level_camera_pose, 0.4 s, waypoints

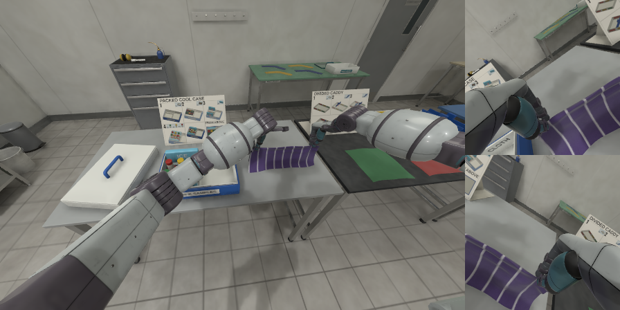R 445 547 661, -1 100 0, -8 0 100, 0, tips 20 47 153, 30 60 154, 6 61 153. L 129 547 635, 0 100 0, 8 0 -100, 0, tips 21 -46 153, 31 -61 155, 5 -59 153. Base. Head -7 44. Camera 683, 0 70 72, 100 0 0
R611637415499600500492500600000t500500500i500500500m500500500 L532637409500600500508500400000t500500500i500500500m500500500 B500500500 E500500

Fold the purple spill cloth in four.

R611628423499600501491499600000t505532486i498479490m501492496 L532628416500600500508500400000t504468486i497522489m501508495
